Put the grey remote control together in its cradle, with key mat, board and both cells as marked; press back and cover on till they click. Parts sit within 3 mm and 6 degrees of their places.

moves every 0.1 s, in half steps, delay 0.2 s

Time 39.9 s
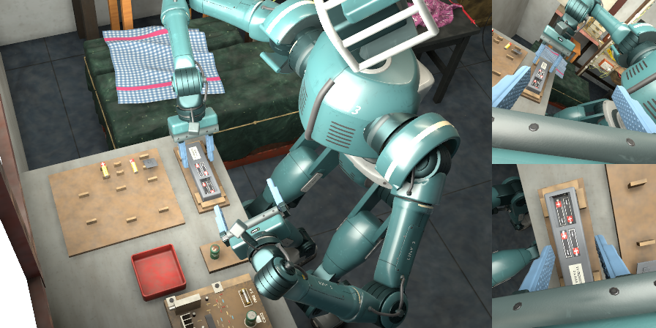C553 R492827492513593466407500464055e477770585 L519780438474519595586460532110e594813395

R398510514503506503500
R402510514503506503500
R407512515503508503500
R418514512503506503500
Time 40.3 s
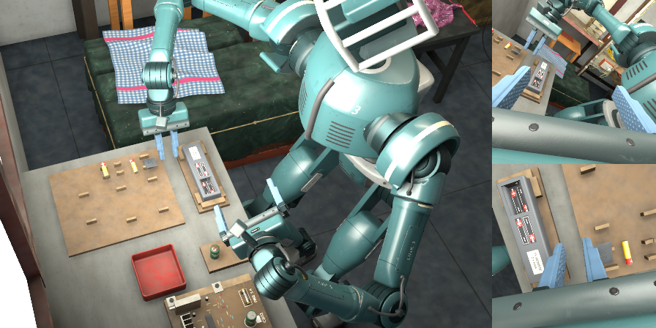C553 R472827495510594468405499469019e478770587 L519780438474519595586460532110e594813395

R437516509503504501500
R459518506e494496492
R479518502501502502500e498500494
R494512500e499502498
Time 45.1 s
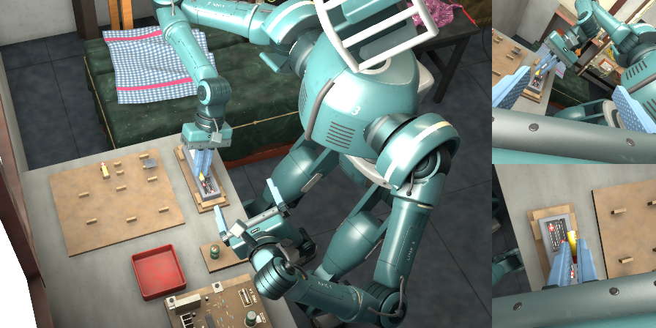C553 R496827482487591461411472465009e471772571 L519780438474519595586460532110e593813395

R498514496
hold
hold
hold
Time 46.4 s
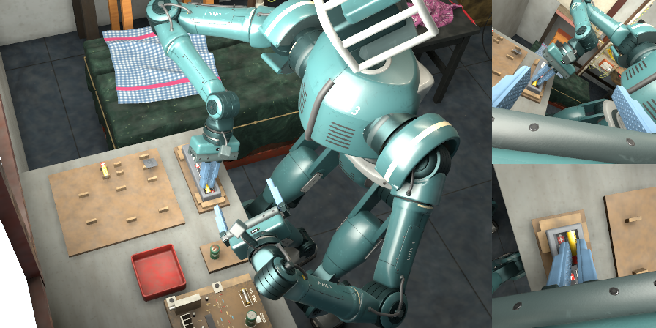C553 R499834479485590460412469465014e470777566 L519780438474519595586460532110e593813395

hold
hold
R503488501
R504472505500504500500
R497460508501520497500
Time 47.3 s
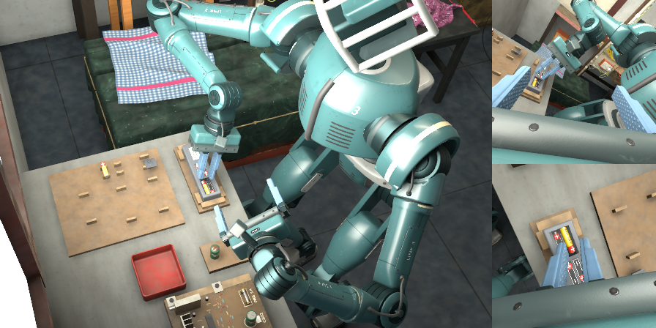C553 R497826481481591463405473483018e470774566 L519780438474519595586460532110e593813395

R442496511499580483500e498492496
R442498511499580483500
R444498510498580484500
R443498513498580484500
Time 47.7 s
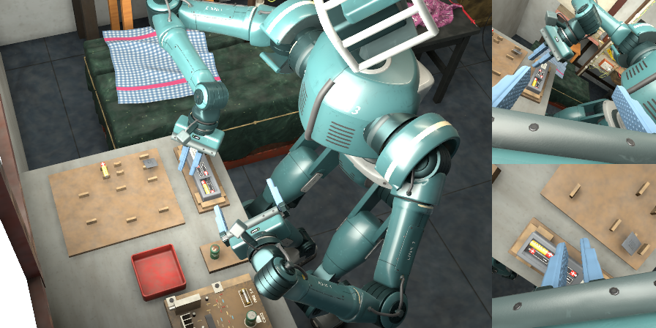C553 R485824483475593475408485537018e470772566 L519780438474519595586460532110e594813395

R444498512496580484500
R444498510493580488500
R443500508492580490500
R441500509492580490500
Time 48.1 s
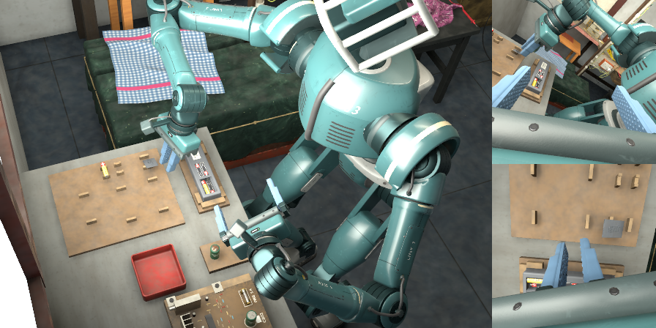C553 R473824486475596487443496582018e470773566 L519780438474519595586460532110e594813395

R443502508490580491500e499500498
R441502509490582496500e498496496
R441502509488582498500
R443504508488580498500
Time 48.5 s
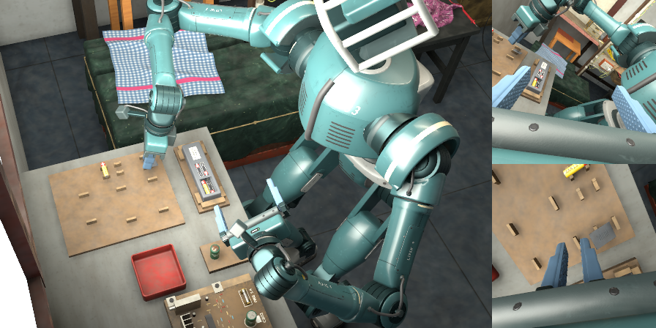C553 R460824488476597495499505600018e470774566 L519780438474519595586460532110e594813395

R443506508487580499500
R443506508487580501500
R441506509488582503500
R445510508488576503500
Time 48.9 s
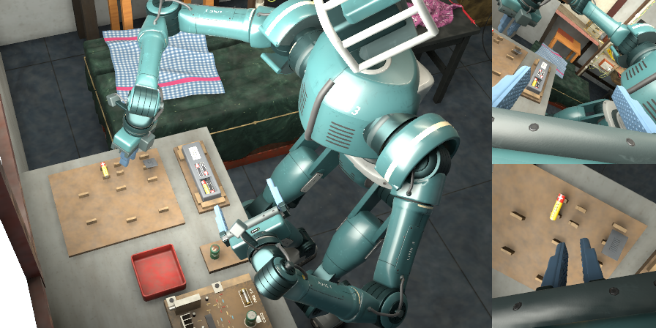C553 R448825490475597501555513583018e469775564 L519780438474519595586460532110e593813395

R451514507490570502500
R465518504492550501500
R479520502496528502500
R492514501498510501500
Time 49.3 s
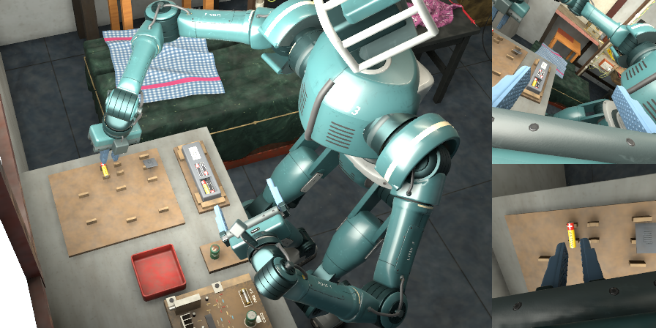C553 R437828492475597506588520542018e469777561 L519780438474519595586460532110e593813395

hold
hold
hold
hold
R500514500
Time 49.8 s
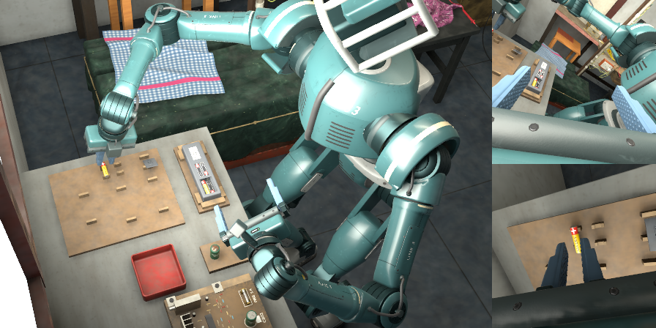C553 R436830492476597507591521535018e469778561 L519780438474519595586460532110e593813395

R498530501499500503500
R497534499
R497528499
R495522498
R495518498
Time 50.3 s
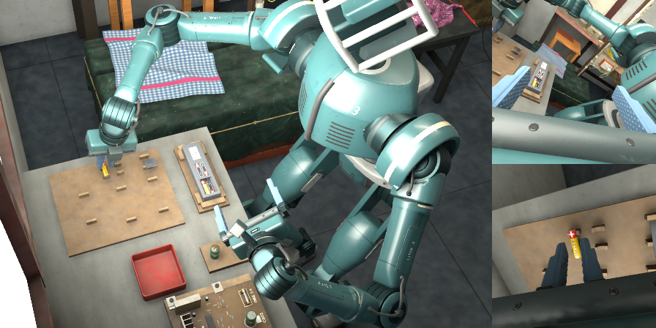C553 R435835492474596507591522535018e469780561 L519780438474519595586460532110e593813395

hold
hold
R500500500
hold
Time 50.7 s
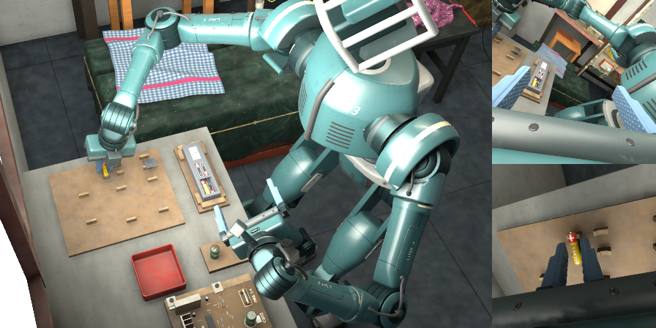C553 R435838492474596506591522535018e470781560 L519780438474519595586460532110e593813395

R500500500500500500497
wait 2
R500500500500500500497
hold
R500500500500500500497
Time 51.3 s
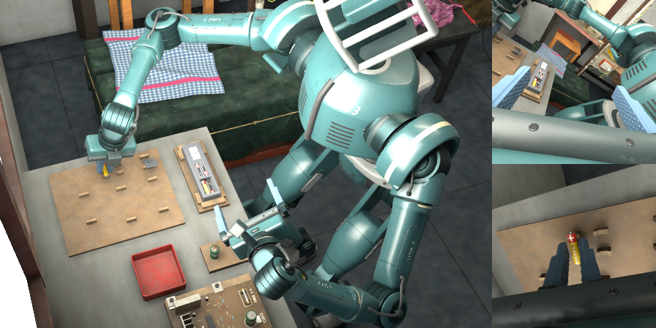C553 R435838492474596506591522535015e470781560 L519780438474519595586460532110e593813395

hold
R500500500500500500497
hold
hold
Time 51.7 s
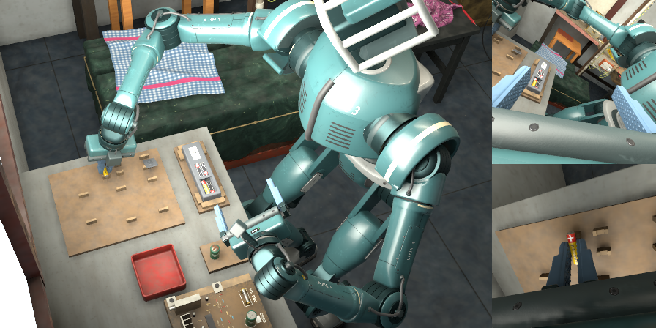C553 R435838492474596506591522535010e470781560 L519780438474519595586460532110e593813395

R500498500
R503488501
R507472501500496500500
R520454501504484500500
R532444500506468500500
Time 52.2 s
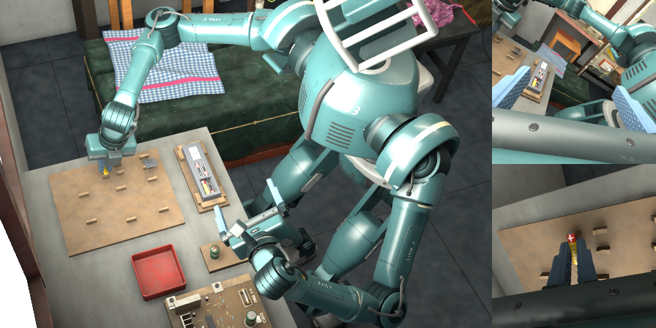C553 R435837492474596506591522536009e470781560 L519780438474519595586460532110e593813395

R546456496508446499500e499474513
R553478493513428499500e501478517
R556490490514420498500
R557492487514416498500
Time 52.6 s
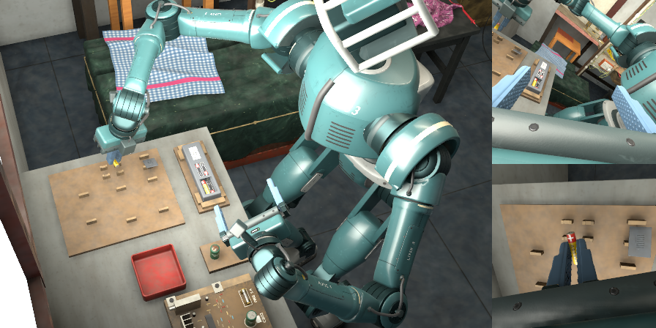C553 R443827491473596504577519561009e469777563 L519780438474519595586460532110e593813395

R558492489514416498500
R556494490513418499500
R558494489512418497500
R557494487510418498500
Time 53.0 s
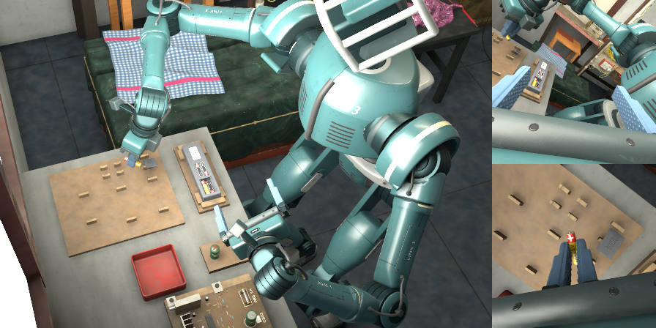C553 R455825489474597498527509596009e469775564 L519780438474519595586460532110e594813395

R557496487510418498500
R558498489510416498500e498488501
R560498488507416497500
R561498490507416497500
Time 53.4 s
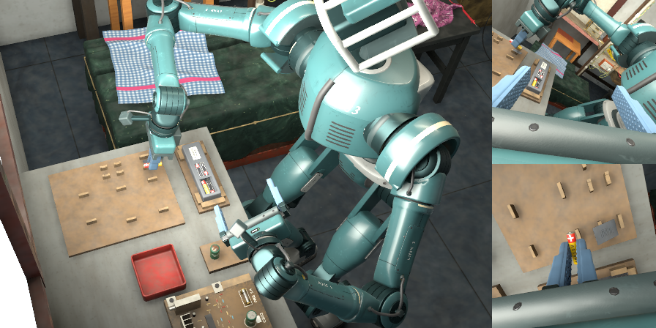C553 R467825486479597492469501595009e469774565 L519780438474519595586460532110e594813395

R560500488505418496500
R560502488505416496500
R561502490504416494500
R563502489502416495500
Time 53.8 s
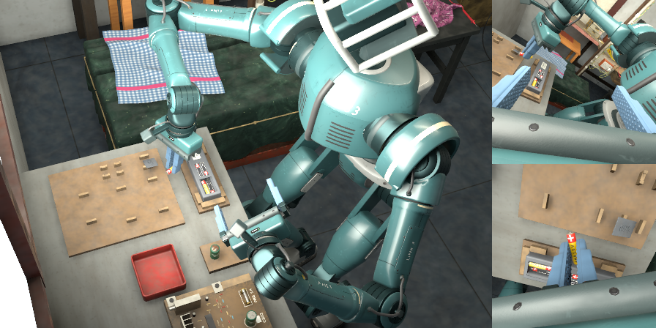C553 R479824483488598486420499560009e469773564 L519780438474519595586460532110e593813395

R562504492502416495500
R560506493502418495500e496498476
R558514494504422494500
R549524493502432495500
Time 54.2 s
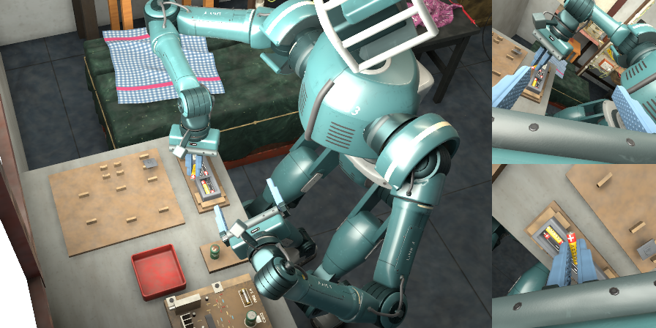C553 R492825481501599486400502504009e469774561 L519780438474519595586460532110e593813395

R532532498501456497500
R513528499499482498500
R504518500
hold
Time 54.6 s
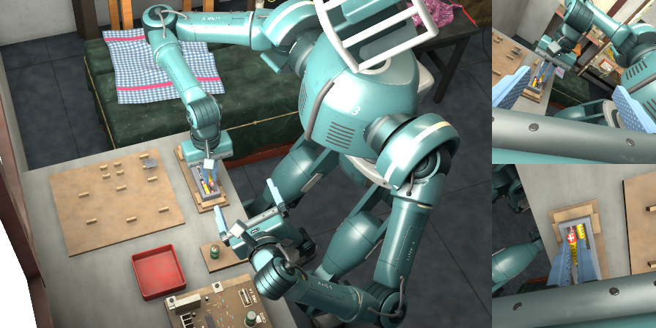C553 R501830480509599489407504464009e468776556 L519780438474519595586460532110e593813395

hold
hold
R500504500
R499510498
R499512498
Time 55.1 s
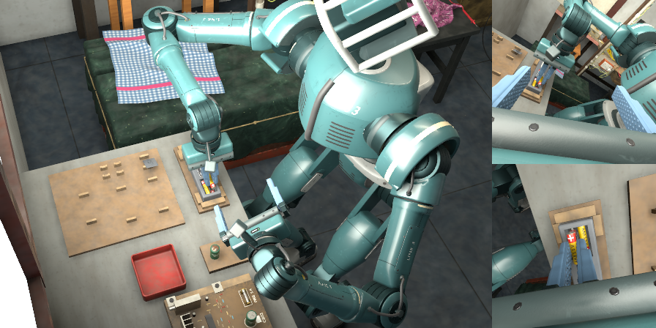C553 R501832480509599489407505463009e468777556 L519780438474519595586460532110e593813395

R500510500
R500506500
R500504500500502500505
hold
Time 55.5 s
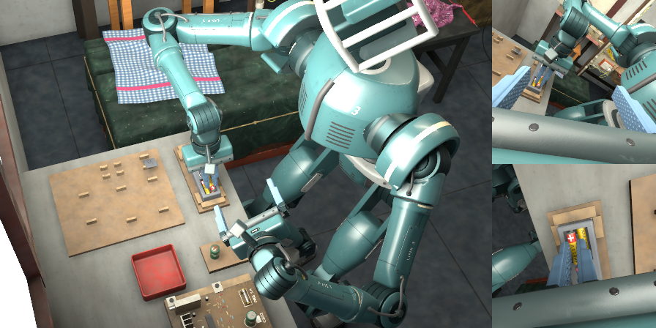C553 R501834480509599489407505463009e468778555 L519780438474519595586460532110e593813395

hold
hold
hold
hold
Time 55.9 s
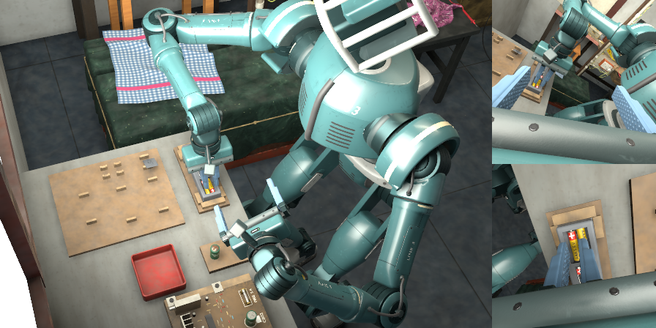C553 R501834480509599489407505464014e468778555 L519780438474519595586460532110e593813395

R500490500
R498480501
R485466506496498500500
R467460516492498497503
R443472530485500495500
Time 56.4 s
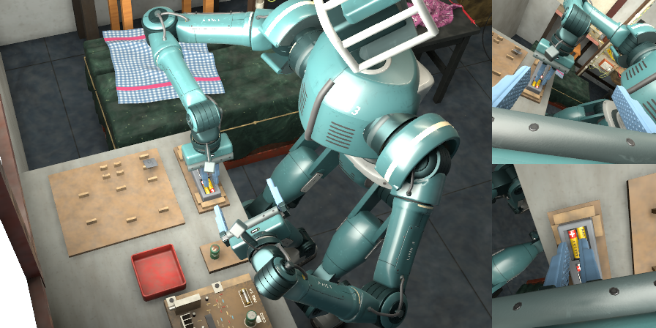C553 R501831480509599489407505464014e468777556 L519780438474519595586460532110e593813395

R422492541479500496500
R409504548476500495500
R408504549476498495500
R406504550474498495500
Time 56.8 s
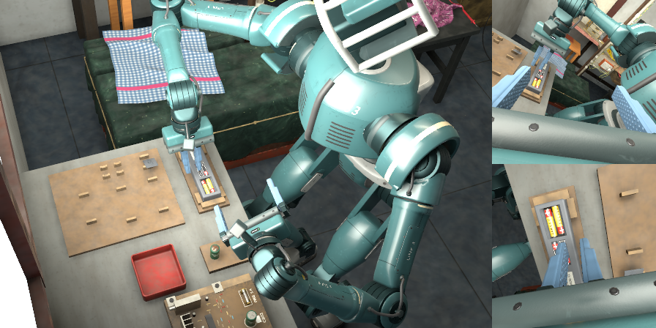C553 R488827487512597477407503463017e471775571 L519780438474519595586460532110e593813395

R411504547474500495500
R422508541479500496500
R436512533483500496500
R461516520490498497500
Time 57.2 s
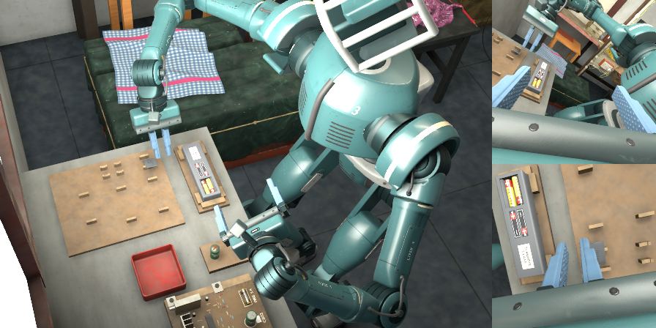C553 R469828498516590460407500463017e480774590 L519780438474519595586460532110e593813395

R479516511494500500500
R491512504
hold
hold
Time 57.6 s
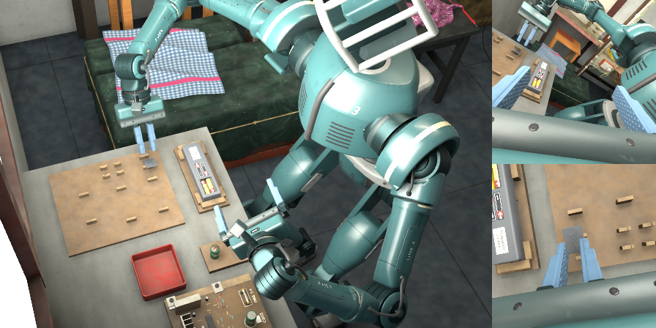C553 R461831502517587454407498462017e483774594 L519780438474519595586460532110e593813395

hold
hold
hold
R502500499
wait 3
R502508499502500499500
R503518497504502500500
R504528494504502500500e490498487
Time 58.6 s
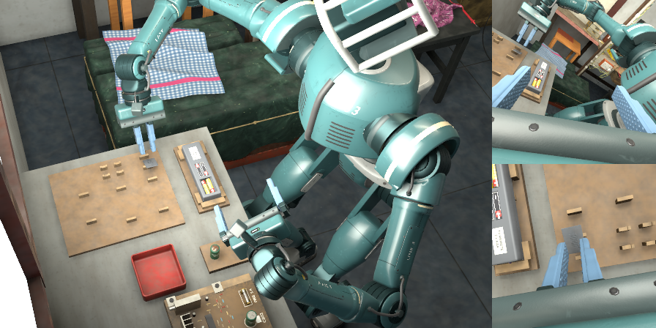C553 R461832502517587454407498462017e484774594 L519780438474519595586460532110e593813395

R505532491504502500500e490500487
R503528490503502501500e493508488
R503522492
R502512495
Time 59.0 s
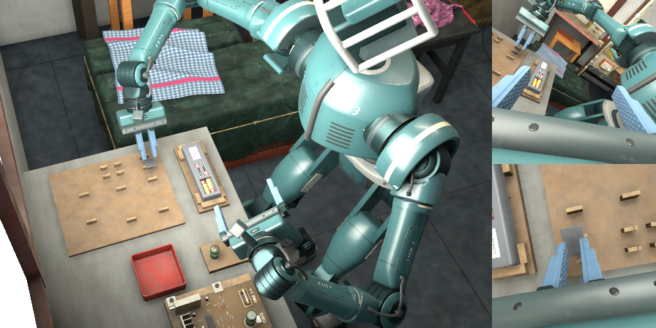C553 R462837501516589457407499463017e482774592 L519780438474519595586460532110e593813395

hold
R500500500
hold
R500500500500500500497
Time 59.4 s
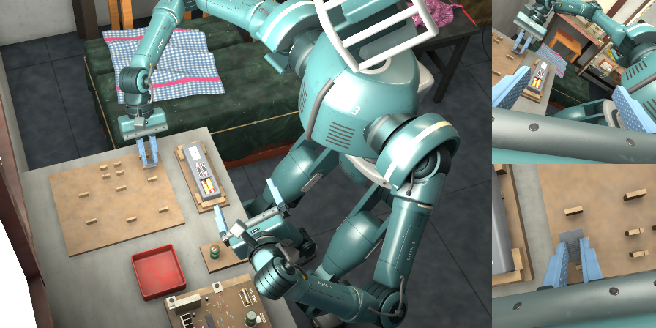C553 R463840500516589457407499464017e482776591 L519780438474519595586460532110e593813395

hold
R500500500500500500497
R500500500500500500497
R500500500500500500497
hold
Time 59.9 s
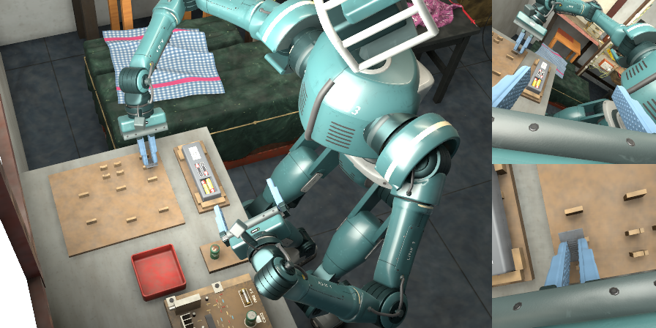C553 R463839500516589457407499464012e482776591 L519780438474519595586460532110e593813395

R500500500500500500497
R498492501
R499484503
R497472503
R500462504
R512450502505500502500
